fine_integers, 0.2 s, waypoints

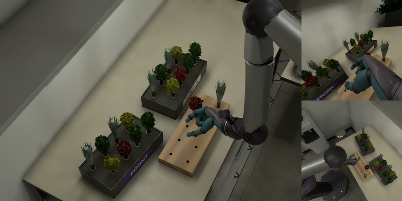R 530 -43 156, 73 36 -58, 43 -90 -3, 26, tips 15 18 124, 15 75 125, 6 43 75, -10 41 66, -21 39 60. Base. Camera 282 682 1257, 29 -55 -78, -91 -40 -6
52958,-4285,15646,-25490,-5488,-12968,2577,1544,1831,12425,1515,7500,12549,644,4315,7454,-967,4059,6572,-2142,3912,5979,0,0,0

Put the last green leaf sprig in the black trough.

53152,-3751,15179,-25473,-5501,-12975,2577,1554,1810,12426,1514,7505,12546,641,4307,7453,-1048,4074,6514,-2118,3915,5983,30,11,-3
